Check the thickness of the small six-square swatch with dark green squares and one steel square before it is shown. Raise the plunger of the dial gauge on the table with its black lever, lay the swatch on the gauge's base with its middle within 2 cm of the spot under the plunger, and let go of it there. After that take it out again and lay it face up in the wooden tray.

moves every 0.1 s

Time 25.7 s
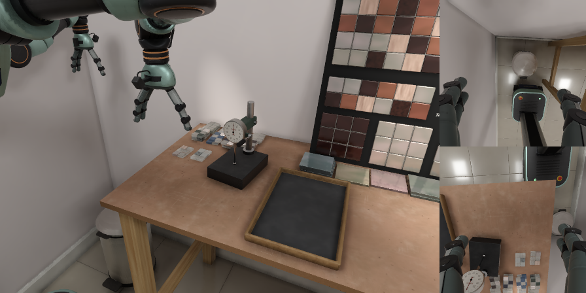C528 R460577431500600500410500543126t500425646i512574647m488574647e482498357 L362577565500600500590500457126t500575645i512426647m488426647e330546497

R499499498t500501500i500499500m500499500 L499499499
R500499500501502500500t500509500i500491500m500491500
R501501503502504501500t500512500i500488500m500488500
R502503508505509502500t500511500i500489500m500489500
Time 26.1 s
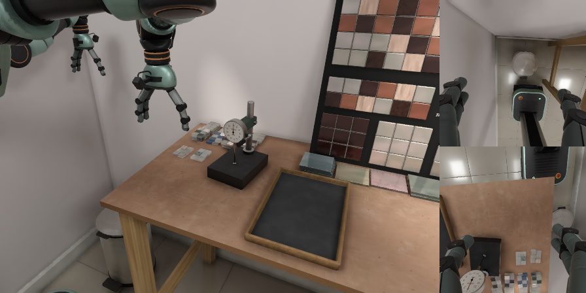C528 R460578432499600502411498546111t500435646i512564647m488564647e482498357 L362577565500600500590500457126t500575645i512426647m488426647e330546497

R503505514508514504500t500508499i500490499m500490499
R505507520510519506500t500507500i500489500m500489500
R508510524512524507500t500506500i500489500m500489500
R509512528513529509500t500506500i500488500m500488500e495542492
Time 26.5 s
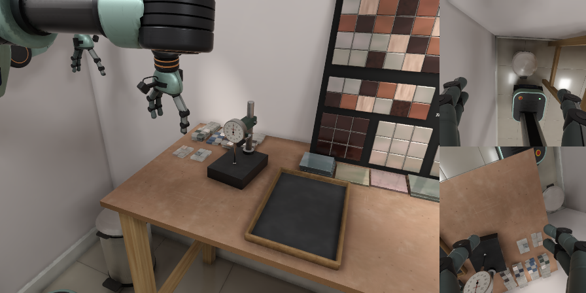C528 R463582442493598518430482569091t500443646i512551647m488551647e482509354 L362577565500600500590500457126t500575645i512426647m488426647e330546497

R509513531514532512500t500507500i500489500m500489500e491559492
R509515533515534515500t500508500i500489500m500489500
R509516533514534516500t500508500i500495500m500495500
R508516533513534517500t500509500i500495500m500495500
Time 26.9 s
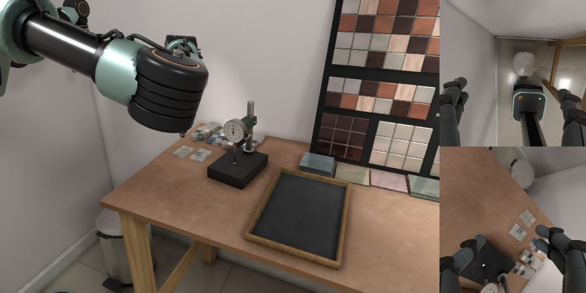C528 R467588456487590542477456587071t500452646i512541647m488541647e477533352 L362577565500600500590500457126t500575645i512426647m488426647e330546497

R507516534513535519500t500509500
R506517535513535520500t500499500
R505516536513534521500t500509499i500490499m500490499
R505516536513532521500t500501500i500499500m500499500
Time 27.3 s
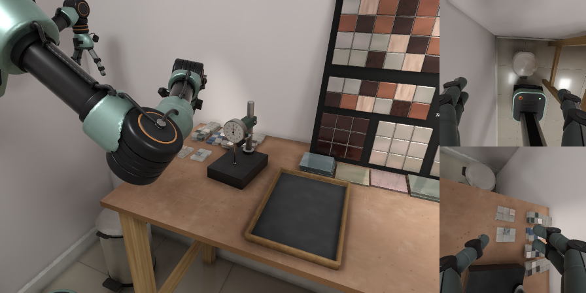C528 R470594470487578561527443578063t500457646i512537647m488537647e466557356 L362577565500600500590500457126t500575645i512426647m488426647e330546497

R505516536512532521500t500511499i500494499m500494499
R505516537511531521500t500501500i500504500m500504500
R505516537511530520500t500499500i500504500m500504500
R506517537511529519500t500497500
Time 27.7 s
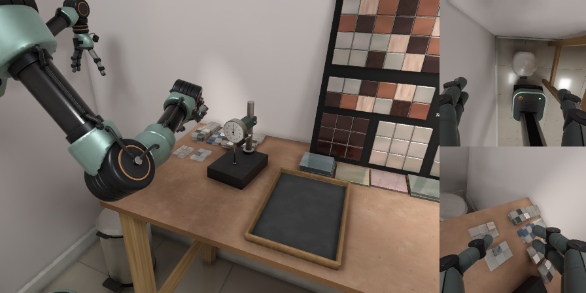C528 R474603488498562578577451541058t500462645i512537646m488537646e451575366 L362577565500600500590500457126t500575645i512426647m488426647e330546497

R506517536510528518500
R507517534509527516500
R507517534509526514500
R506516533509524511500
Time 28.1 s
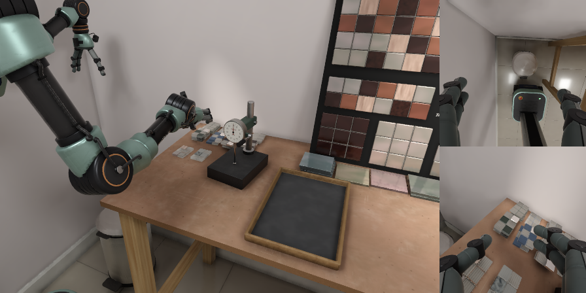C528 R477610503516553583595469502060t500461645i512538646m488538646e436584380 L362577565500600500590500457126t500575645i512426647m488426647e330546497

R504515531508521509500
R502513529507519508500
R499511527507516506500
R496508523506512503500
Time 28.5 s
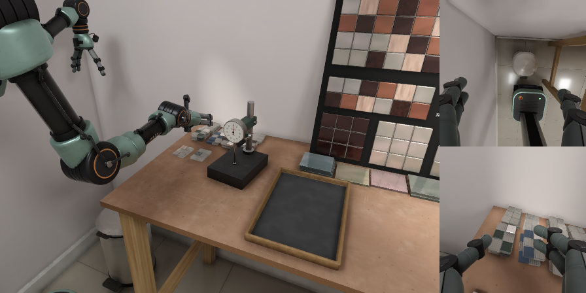C528 R478615514530548583595479478060t500461645i512538646m488538646e425587394 L362577565500600500590500457126t500575645i512426647m488426647e330546497

R494505519505509502500
R495502514503506502500
R496501509502504501500
R497500505
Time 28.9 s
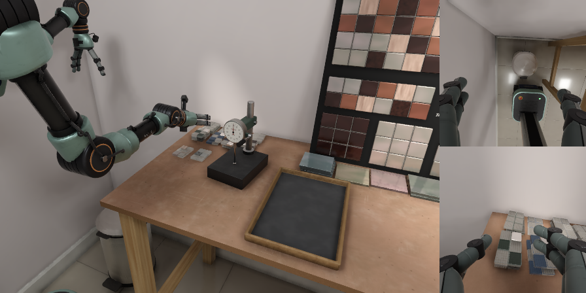C528 R476618521537544582593483467060t500461645i512538646m488538646e420586401 L362578565500600500590500457126t500575645i512426647m488426647e330546497

R498499501501501500500
L499499499
hold
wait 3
R500498498
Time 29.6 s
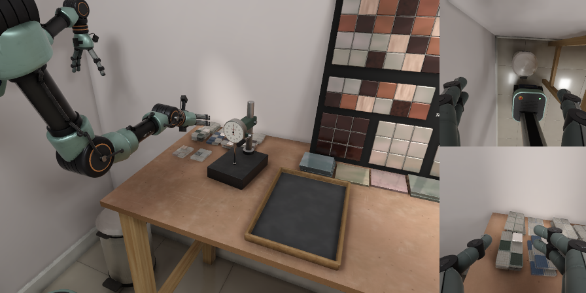C528 R476617522537544582593484467060t500461645i512538646m488538646e419586402 L362578565500600500590500457126t500575645i512426647m488426647e330546497

hold
hold
hold
R500502501t500501500i500499500m500499500
R501506503
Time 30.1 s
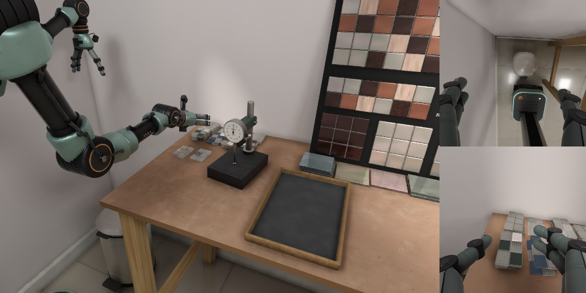C528 R476618521537544582593484467060t500461645i512538646m488538646e419586402 L362578565500600500590500457126t500575645i512426647m488426647e330546497

R502511505500501500500
R503516506
R503519507500501500500
R502518506
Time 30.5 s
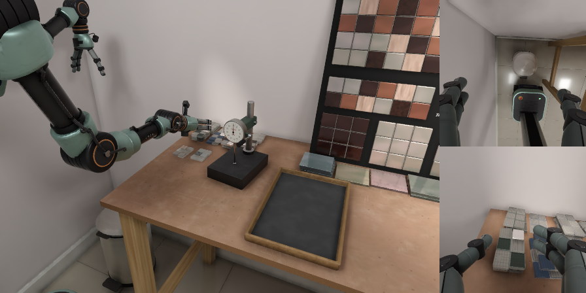C528 R478624524538544581592484466059t500461645i512538647m488538647e421585406 L362578565500600500590500457126t500575645i512426647m488426647e330546497

R501514504500501500500
R501509502
R500505501
R500503500
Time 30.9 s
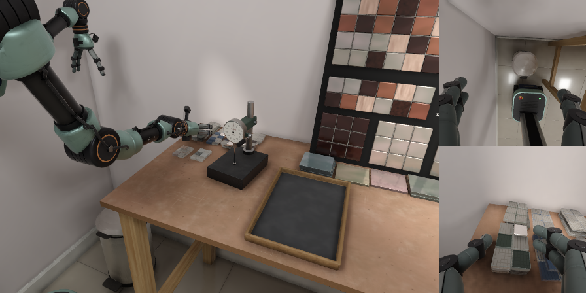C528 R478629526539544581592484465059t500461645i512538647m488538647e421584409 L362578565500600500590500457126t500575645i512426647m488426647e330546497

hold
hold
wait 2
Rt500504500i500496500m500496500
Rt500512500i500488500m500488500
